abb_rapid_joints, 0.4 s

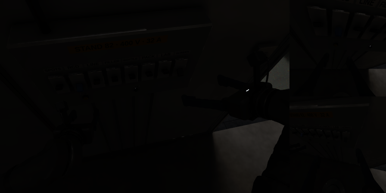R joints 113 61 -46 134 -136 140 11, 387 -259 1342, 75 9 -66, 12 -99 0, 124. L joints 91 42 -68 128 -152 103 31, 546 80 1184, 72 -28 -64, -36 -93 0, 62. Camera 198 47 1769, 47 -27 -84, -44 -90 4
T_ROB_R: MoveAbsJ [112.6,61.4,-45.6,133.6,-136.3,140.2,10.7], vmax, fine, tool0;
T_ROB_R: g_MoveTo 124.0;
T_ROB_L: MoveAbsJ [91.4,41.7,-67.6,128.1,-152.2,102.9,30.7], vmax, fine, tool0;
T_ROB_L: g_MoveTo 61.9;

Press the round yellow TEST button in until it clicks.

T_ROB_R: MoveAbsJ [112.7,61.4,-45.7,133.6,-136.4,140.3,10.7], vmax, fine, tool0;
T_ROB_L: MoveAbsJ [98.2,43.9,-63.6,134.3,-145.9,110.6,31.3], vmax, fine, tool0;
T_ROB_L: g_MoveTo 124.0;
